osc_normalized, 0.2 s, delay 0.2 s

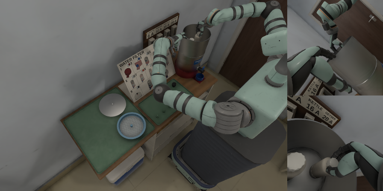R 527 -259 1117, 0 1 -100, 85 -53 -1, 23, tips 13 22 104, 18 56 105, 3 58 105. L 533 -85 1128, 2 -58 -81, -4 81 -58, 81, tips 13 10 103, 18 -84 106, 3 -89 105. Base. Camera 31 680 1870, 41 -37 -83, -67 -75 0

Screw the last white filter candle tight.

[0.002, 0.000, 0.002, -0.002, 0.002, -0.010, 0.80, 0.010, -0.027, 0.013, -0.001, 0.015, 0.008, 0.005, 0.009, 0.006, -0.002, -0.002, 0.001, 0.000, 0.000, 0.000, -0.71, 0.000, 0.000, 0.000, 0.000, 0.000, 0.000, 0.000, 0.000, 0.000, 0.000, 0.000, 0.000]
